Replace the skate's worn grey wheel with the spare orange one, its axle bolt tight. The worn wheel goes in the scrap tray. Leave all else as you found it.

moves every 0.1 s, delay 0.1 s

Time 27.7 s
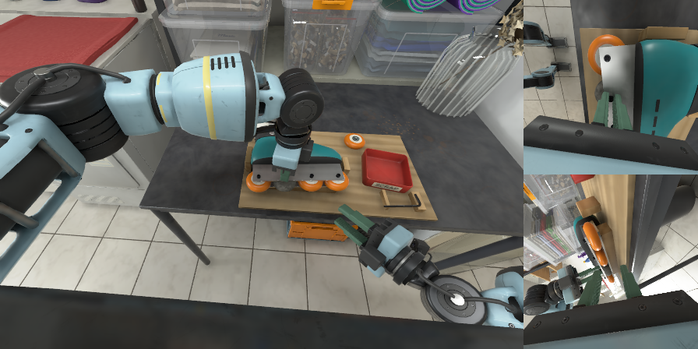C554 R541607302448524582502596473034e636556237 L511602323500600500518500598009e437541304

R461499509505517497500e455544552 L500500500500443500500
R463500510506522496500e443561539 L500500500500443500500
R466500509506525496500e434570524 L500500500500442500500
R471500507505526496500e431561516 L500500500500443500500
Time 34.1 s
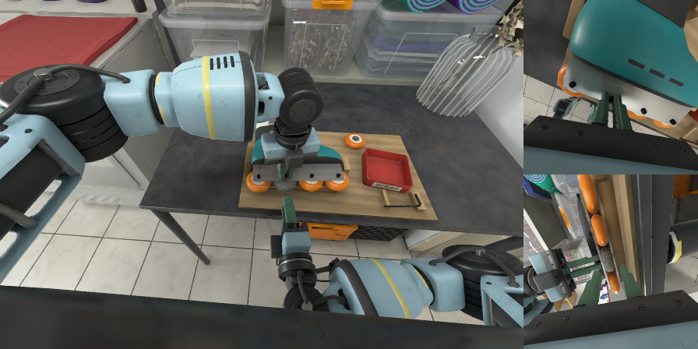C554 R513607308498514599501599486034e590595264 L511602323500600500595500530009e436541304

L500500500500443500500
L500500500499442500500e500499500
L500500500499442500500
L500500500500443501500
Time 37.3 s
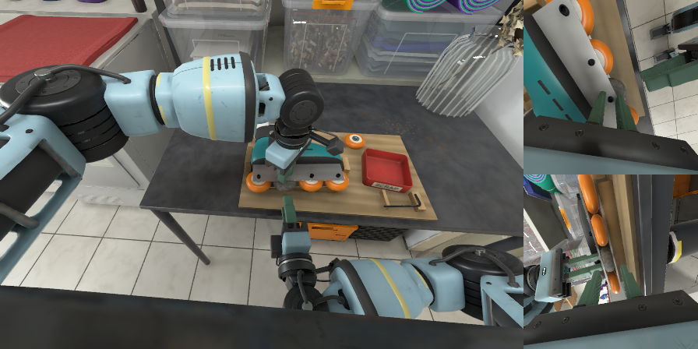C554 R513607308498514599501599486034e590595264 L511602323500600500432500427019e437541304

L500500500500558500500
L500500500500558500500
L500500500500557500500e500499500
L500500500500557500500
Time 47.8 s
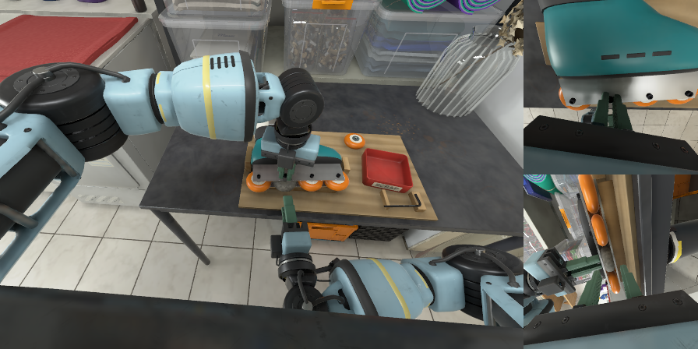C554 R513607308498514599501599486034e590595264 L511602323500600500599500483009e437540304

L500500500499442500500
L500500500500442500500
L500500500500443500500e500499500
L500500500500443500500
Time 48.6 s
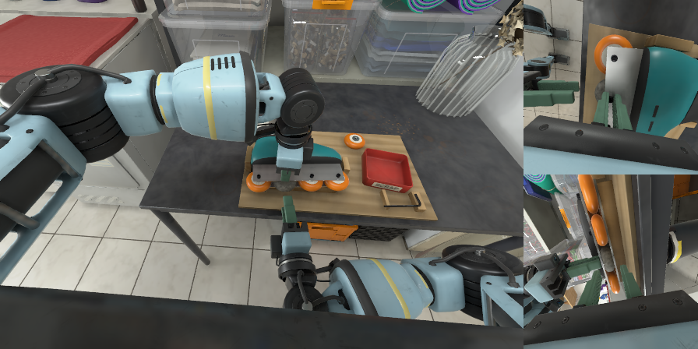C554 R513607308498514599501599486034e590595264 L511601323500600500503500600009e437540304

L500501500500443500500e500500500
L500501500500443500500
L500501500500443500500
L500501500499443500500e500501500
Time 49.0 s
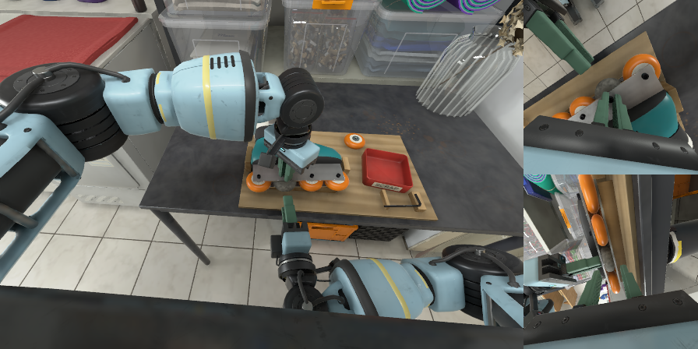C554 R513607308498514599501599486034e590595264 L511601323500600500427500568009e437540304

L500501500499443500500
L500501500500442501500e501499500
L500501500500443501500
L500501500500443500500
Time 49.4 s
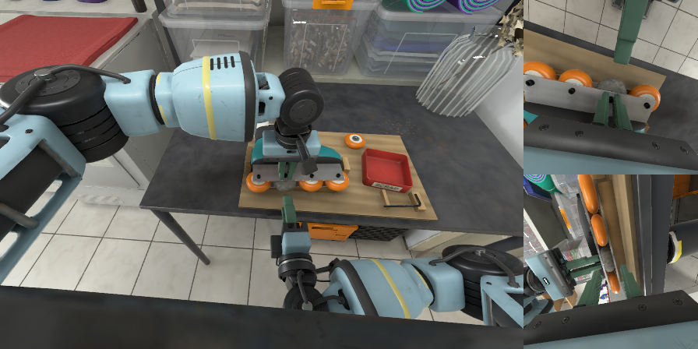C554 R513607308498514599501599486034e590595264 L511601323500600500401500489009e437540304

L500501500500443500500e499500500
L500501500500443500500
L500501500500443500500e500499500
L500501500500445500500
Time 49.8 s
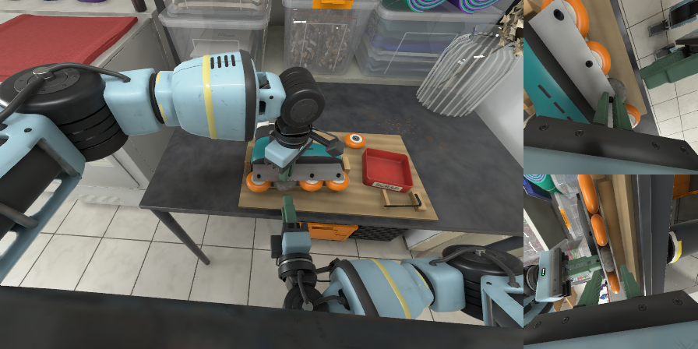C554 R513606308498514599501599486034e590595264 L511601323500600500443500418009e437540304

L500499500500464500500
L500497500500486500500
L500497500
hold
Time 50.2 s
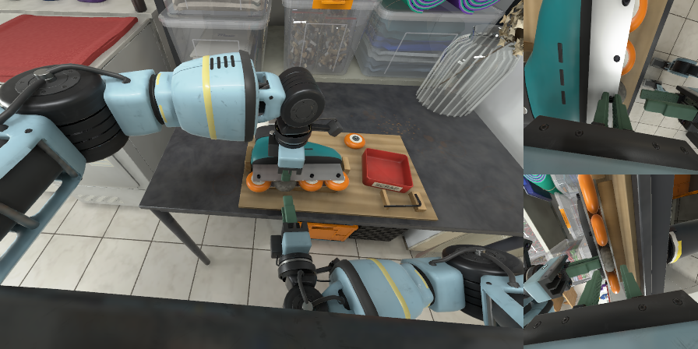C554 R513606308498514599501599486034e590595264 L511601323500600500493500400009e437541304

hold
L500497501
L500494500
L500489500
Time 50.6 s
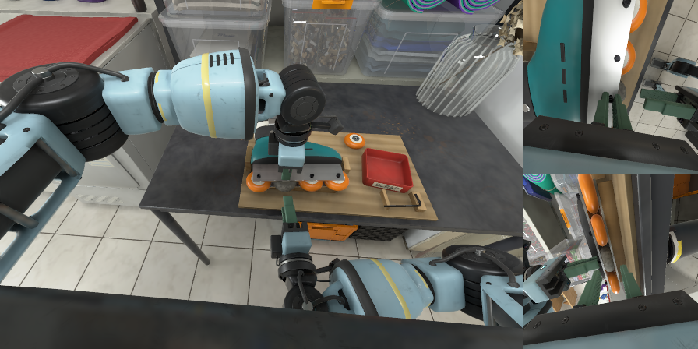C554 R513606308498514599501599486034e590595264 L511600323500600500493500400009e437540304

L499485500
L496480500
L490478500e489486500
R500500503 L478478500e479486500
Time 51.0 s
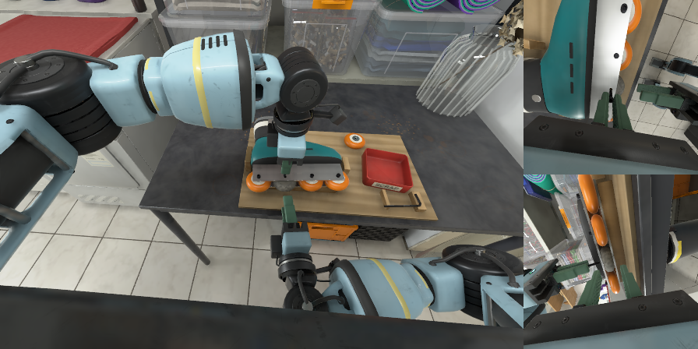C554 R513606308498514599501599486034e590595264 L510592323500600500493500400009e436537304

R500501507 L466481501e466487498
R500501512 L456486503499500500500
R499501516 L451491504
R500502517 L448497505
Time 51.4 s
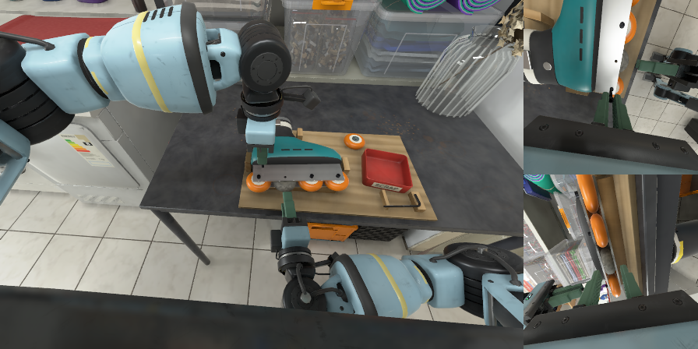C554 R513607312498514599501599486034e590594264 L494586324500600500493500400009e422532303

R500501516 L447498507
R500500514 L447499508e457500486
R499500510 L448499507e460497484
R499500506 L450499507
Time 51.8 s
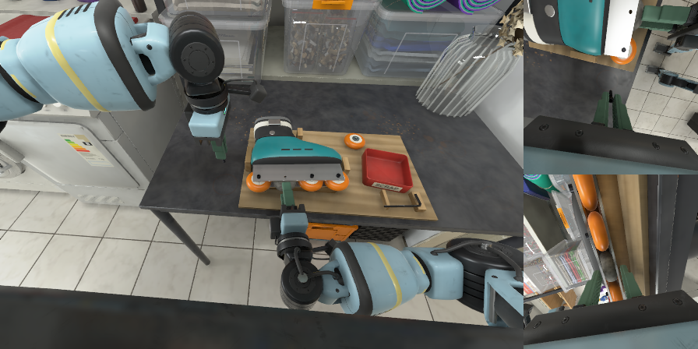C554 R513607318498514599501599486034e590592266 L472584327500600500493500400009e402532298

R500499504 L455498507
L466499505
L478500503
L489500502
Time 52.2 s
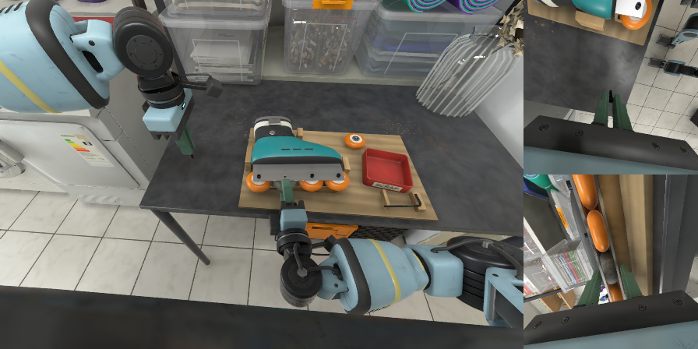C554 R513607319498514599501599486034e590592266 L454584329500600500493500400009e388533291

hold
L500500500
hold
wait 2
R500501500500500500495
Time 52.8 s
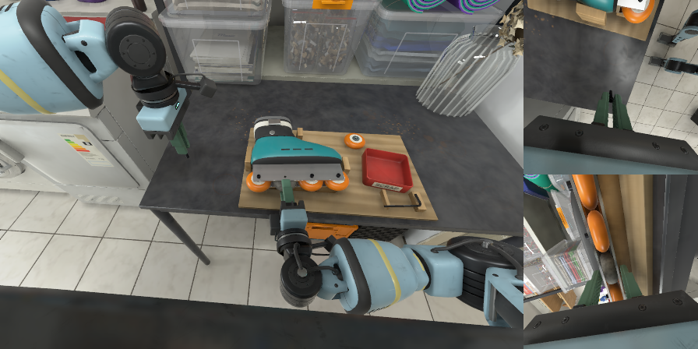C554 R513607319498514599501599486034e590592266 L453584329500600500493500400009e386533290

hold
R500500500500500500495
R500500500500500500495
hold
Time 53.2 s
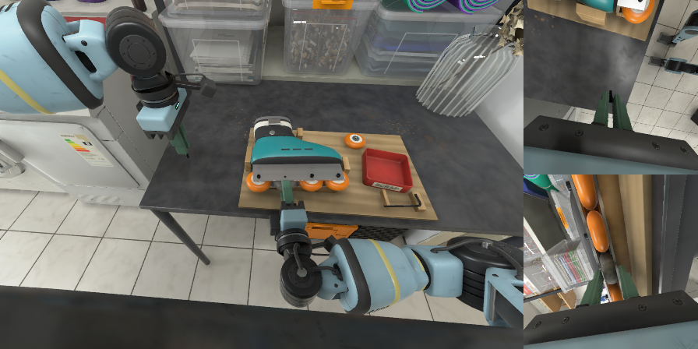C554 R513607319498514599501599486025e590592266 L453584329500600500493500400009e386533290

R500501500500500500495
hold
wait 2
R500501500500500500495
hold
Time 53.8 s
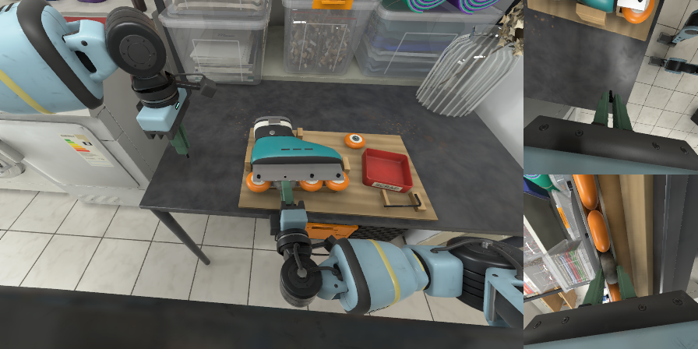C554 R513607319498514599500599486023e590592266 L453584329500600500493500400009e386533290

R500501500499500500504
hold
hold
R500501498
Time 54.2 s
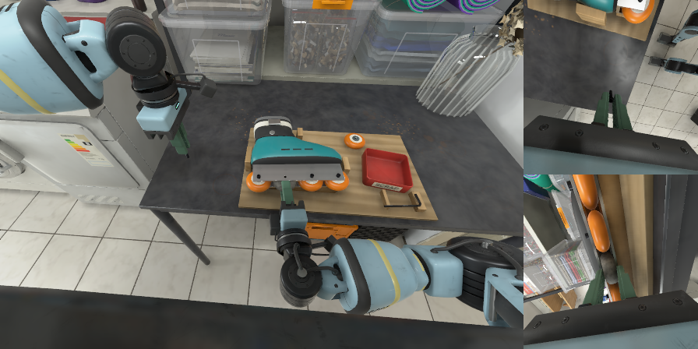C554 R513607319498514599500599486023e590592266 L453584329500600500493500400009e386533290

R500501495
R500501488e500502499
R500501481e500503497
R501500477497500500500e499505495
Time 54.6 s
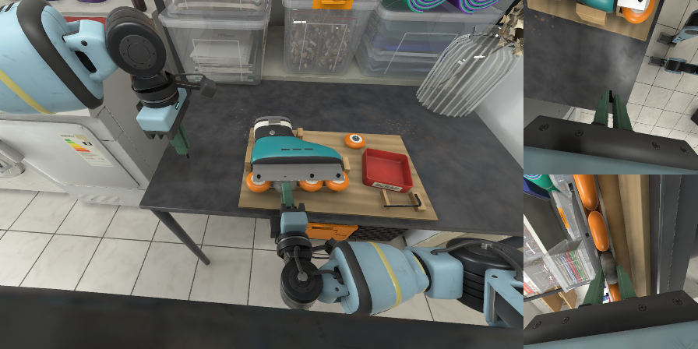C554 R513607317498514599500599486023e590592266 L453584329500600500493500400009e386533290

R501499477493501500500e499505495
R501497483485501500500e497502499
R500495491478502501500e495499504
R500494496472502500500
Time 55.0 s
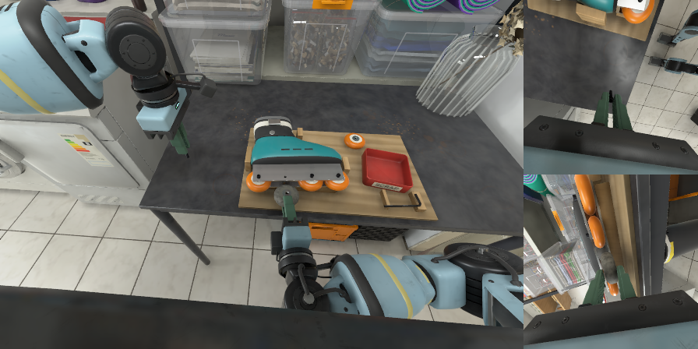C554 R513607308499526597500597474023e590594264 L453584329500600500493500400009e386533290

R500492499468502500500
R501488500468501500500
R504483501472500500500
R510475504478498499500e500476521
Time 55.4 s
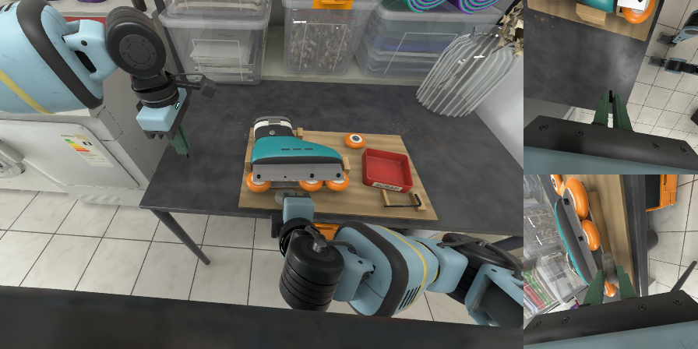C554 R513603307501565576498576435023e585592268 L453584329500600500493500400009e386533290

R516467506485496499500e515459526
R522462510490494499500e529449522
R526463512493492500500e539444513
R531471514497488500500e552448497
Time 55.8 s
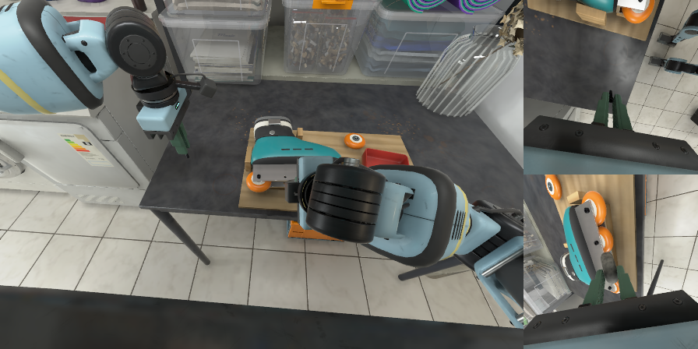C554 R520589309499582557503557418023e590577278 L453584329500600500493500400009e386533289

R537482516499484500500e558464478
R542493518501480501500e558484460
R546500520503478502500e554496449
R548504520504477502500
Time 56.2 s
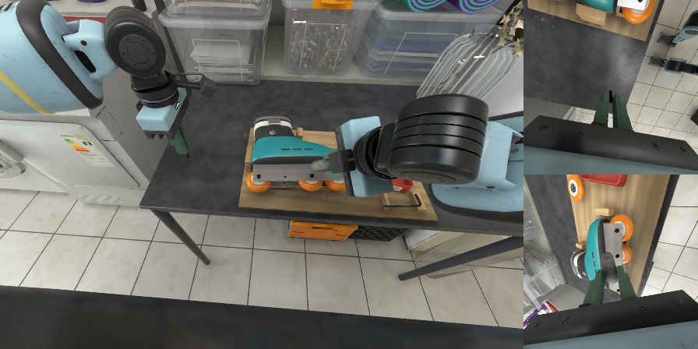C554 R535580316485584553521555419023e613562270 L453584329500600500493500400009e386533289

R548504520504477501500
R547504519505479501500
R547506519505482501500
R548511519504488501500
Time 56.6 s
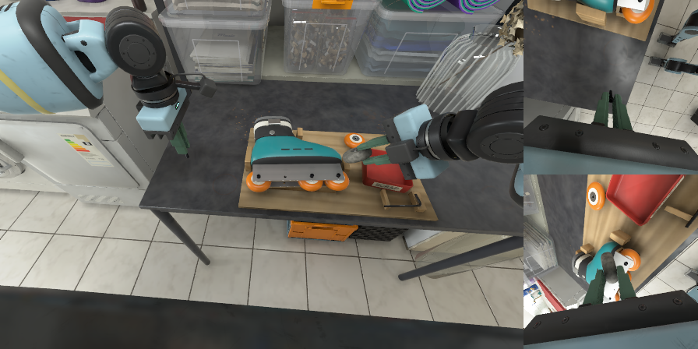C554 R555582325466580549545560433023e630558249 L453584329500600500493500400009e386533289

R547517518504496502500
R545520517504503502500
R541521515503506502500
R531516511502506501500
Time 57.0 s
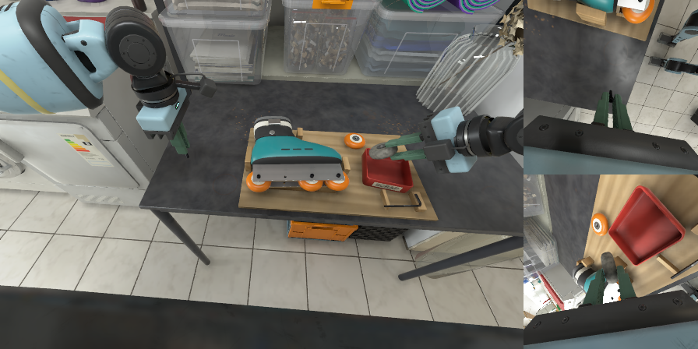C554 R576588332459576550548565441023e635557238 L453584329500600500493500400009e386533289

R520510507502504501500
R509505504501502500500
hold
R500500500
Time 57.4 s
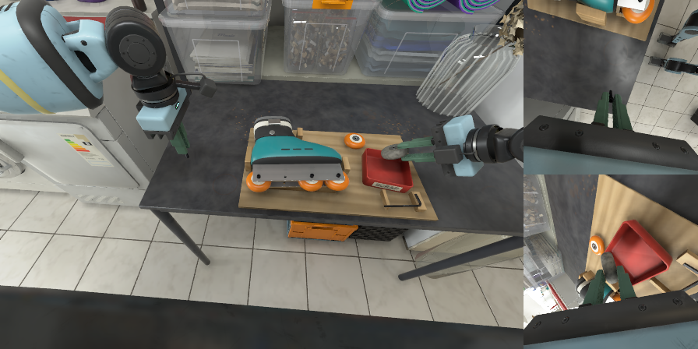C554 R585593336461574554544567440023e636557235 L453584329500600500493500400009e386533290

hold
hold
hold
R500508500
R500517500
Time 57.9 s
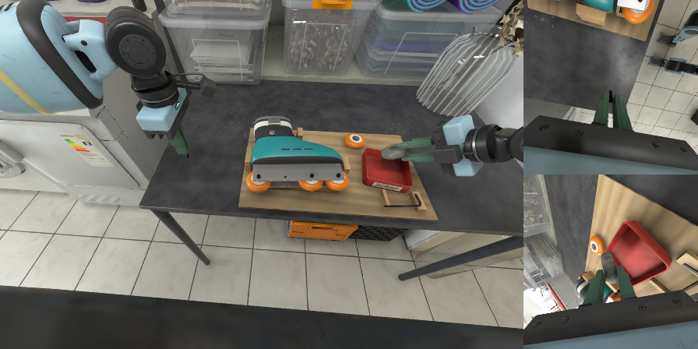C554 R585594336461574554544567440023e636557235 L453584329500600500493500400009e386533290

R499525500
R499527500
R500522499
R500513499
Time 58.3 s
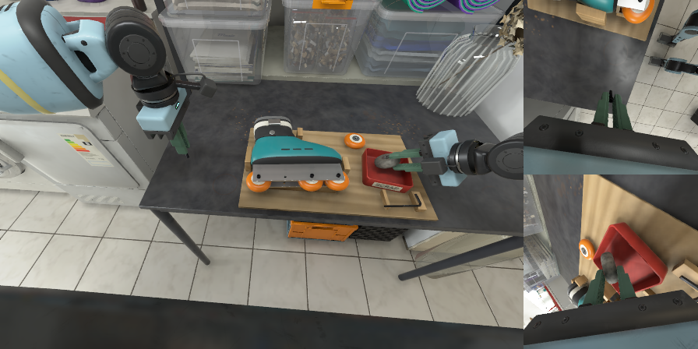C554 R585604336461575554544567440023e635560235 L453584329500600500493500400009e386533289

R500505500 L500500500
R500502500500500500513
R500500500
hold
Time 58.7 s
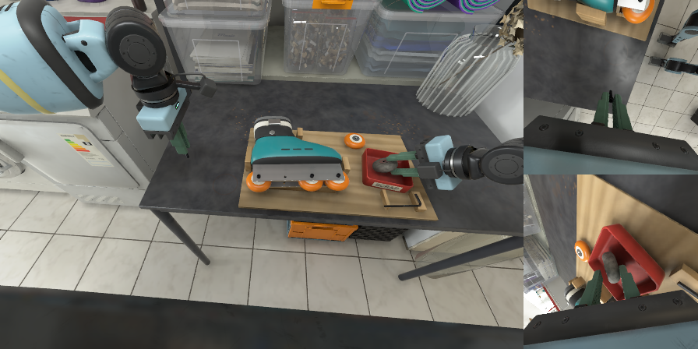C554 R585607336461574554544567440036e635561235 L453584329500600500493500400009e386533290

hold
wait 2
R502496498
R504492495
R506486492500501500500
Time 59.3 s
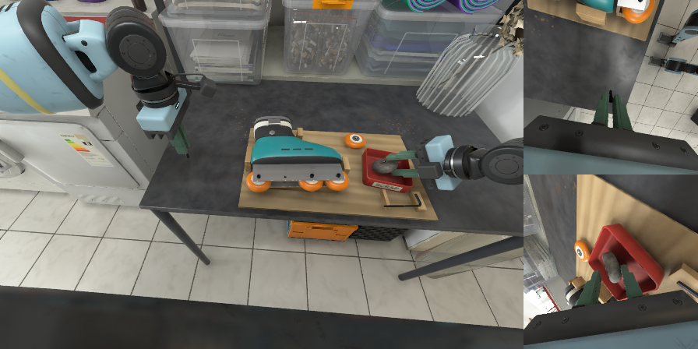C554 R586606335461575554544567440036e635561234 L453584329500600500493500400009e386533289

R507482490499502501506
R506483494497507502500
R503488501494514503503e501493503
R497494509491521504500
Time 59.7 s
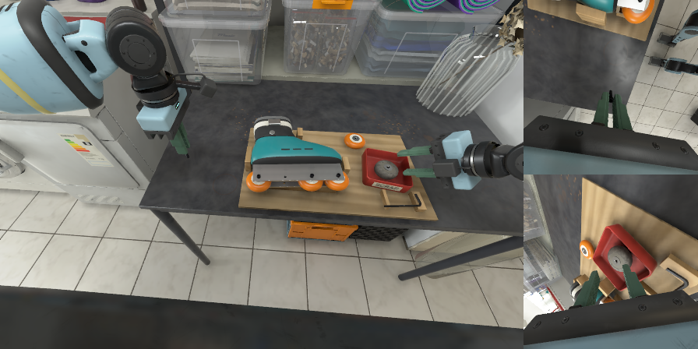C554 R588599332463575555540566436042e637557231 L453584329500600500493500400009e386533290

R494499515490526505504
R493502517489529506500
R493502517488531506504
R492501517488531506500
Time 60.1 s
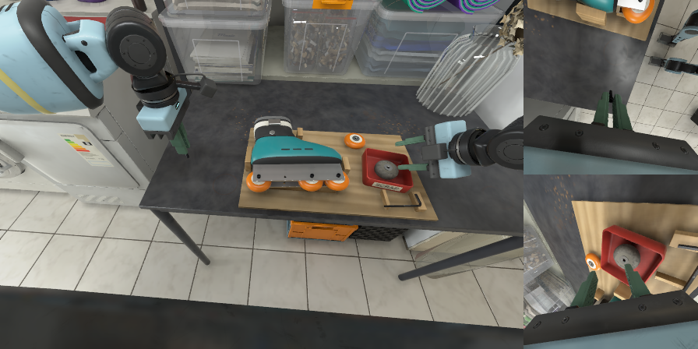C554 R587598337477581554508557418049e634560239 L453584329500600500493500400009e386533290

R492502517488530506504
R492503517488530505500
R492502516488530505504
R492502515488530506500
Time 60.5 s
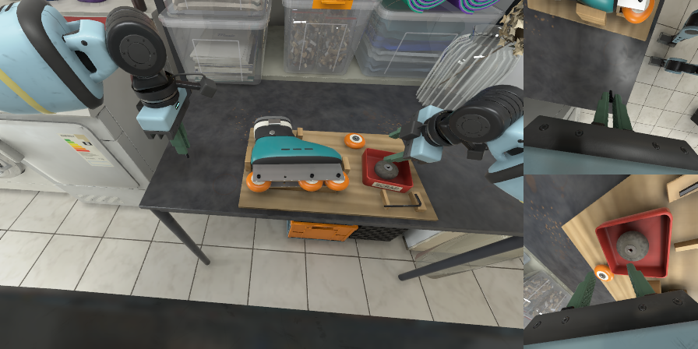C554 R583599345493589546465541416057e625564254 L453584329500600500493500400009e386533290

R492502515488530506504e473499533
R491502515488530505500e471496532
R490501515489530505504
R490501515489530506500
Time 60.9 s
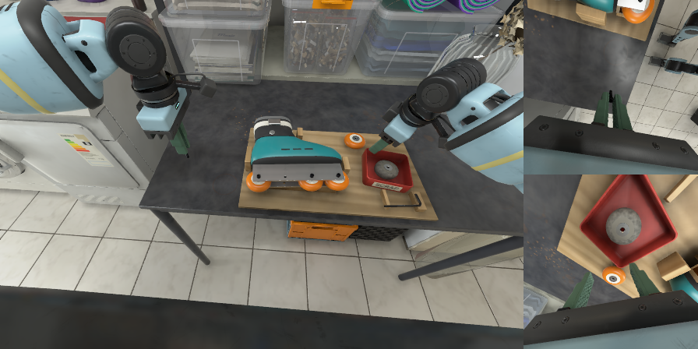C554 R580600351503595530427522435065e613565269 L453584329500600500493500400009e386533290

R490502515489530506503
R490502515489530505500
R490502514489528505500
R491504511491523504500
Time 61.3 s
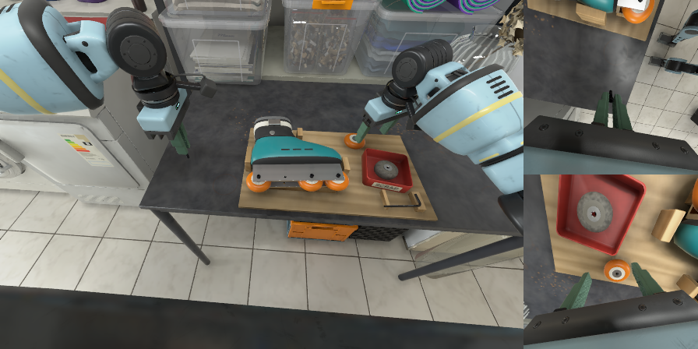C554 R575601358504599511404507472072e598563281 L453584329500600500493500400009e386533290

R494506508494517503500
R497507505497509502500
R499506502499504501500
hold
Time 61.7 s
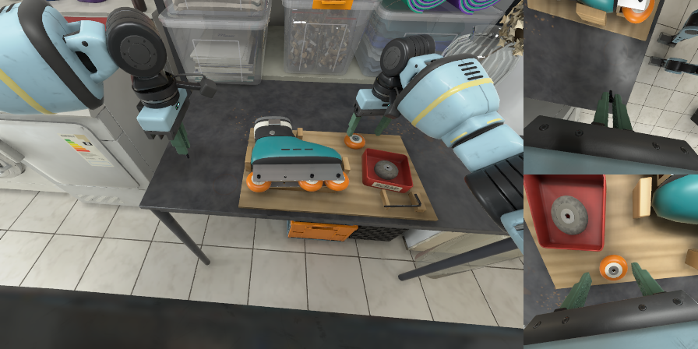C554 R572603361500600500400500497072e588559286 L453584329500600500493500400009e386533290

hold
hold
hold
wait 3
R499505498
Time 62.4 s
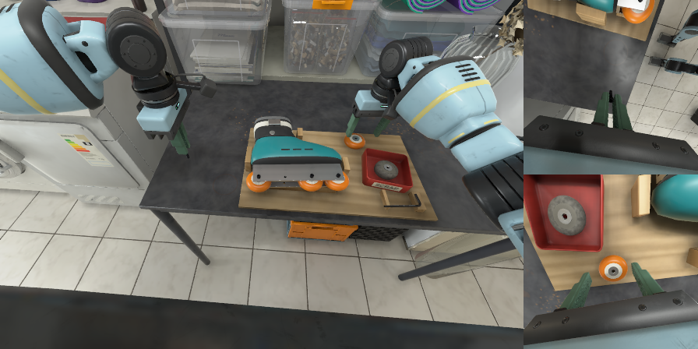C554 R572604361500600500400500499072e587560286 L453584329500600500493500400009e386533290

R498510497
R499516497
R499519498
R499519499
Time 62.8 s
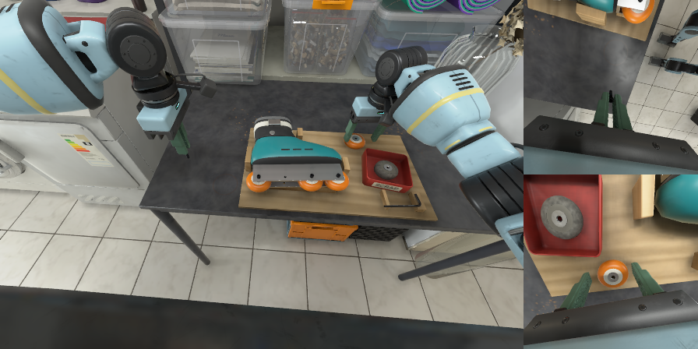C554 R571609360500600500400500499072e588562286 L453584330500600500493500400009e386533290

R500517499
R500513500
R500508500
R500504500
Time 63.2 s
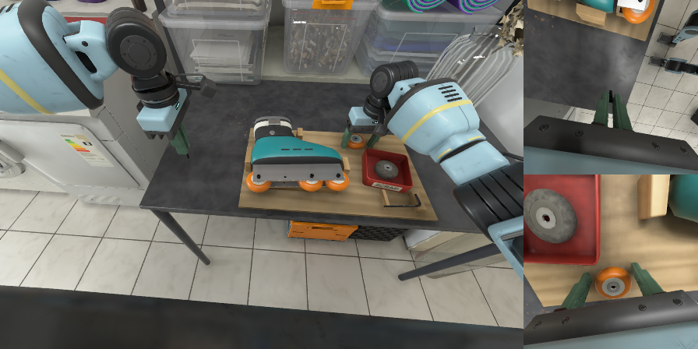C554 R571615360500600500400500499072e587565285 L453584329500600500493500400009e386533290

hold
hold
R500500500500500500493
hold
R500500500500500500493
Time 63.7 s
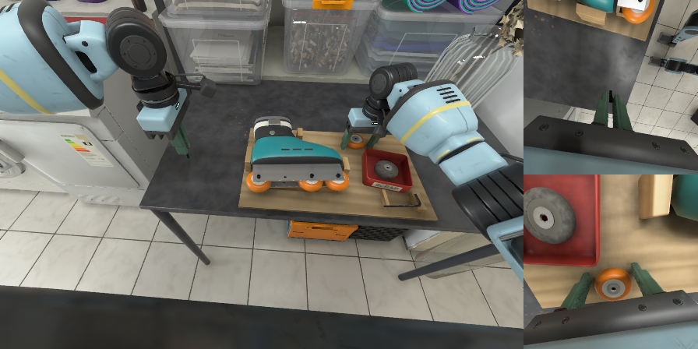C554 R571616360500600500400500499068e587566285 L453584330500600500493500400009e386533290

R500500500500500500493
R500500500500500500493
hold
R500500500500500500493
R500500500500500500493
hold
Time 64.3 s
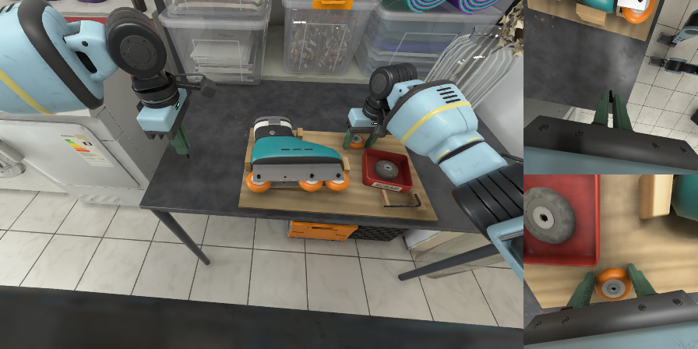C554 R571616360500600500400500499058e587566285 L453584329500600500493500400009e386533290

hold
R500496500
R500490500
R499482499
R499475498
R496467497e507486502
